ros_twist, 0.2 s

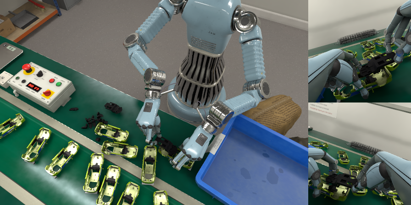R 775 64 85, 7 40 -91, 99 8 12, 0, tips 18 72 128, 16 106 127, 6 63 81, -10 64 58, -22 63 51. L 776 162 35, 6 -42 -91, -100 -3 -5, 50, tips 15 -54 128, 25 -120 128, 7 -120 127, -10 -64 58, -22 -63 51. Camera 1111 257 898, -49 -29 -82, -49 87 -1

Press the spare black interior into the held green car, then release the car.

right_twist: {linear: {x: 0.000, y: 0.017, z: -0.012}, angular: {x: -0.03, y: 0.00, z: 0.00}}
right_gripper: {position: 0.000}
right_thumb: {thumb_x: 0.000, thumb_y: 0.000, thumb_z: 0.000}
right_index: {index_x: 0.000, index_y: 0.000, index_z: 0.000}
right_middle: {middle_x: 0.000, middle_y: 0.000, middle_z: 0.000}
right_ring: {ring_x: 0.000, ring_y: 0.000, ring_z: 0.000}
right_little: {little_x: 0.000, little_y: 0.000, little_z: 0.000}
left_twist: {linear: {x: 0.000, y: 0.000, z: 0.000}, angular: {x: 0.00, y: 0.00, z: 0.00}}
left_gripper: {position: 0.035}
left_thumb: {thumb_x: 0.000, thumb_y: 0.000, thumb_z: 0.000}
left_index: {index_x: 0.000, index_y: 0.000, index_z: 0.000}
left_middle: {middle_x: 0.000, middle_y: 0.000, middle_z: 0.000}
left_ring: {ring_x: 0.000, ring_y: 0.000, ring_z: 0.000}
left_little: {little_x: 0.000, little_y: 0.000, little_z: 0.000}
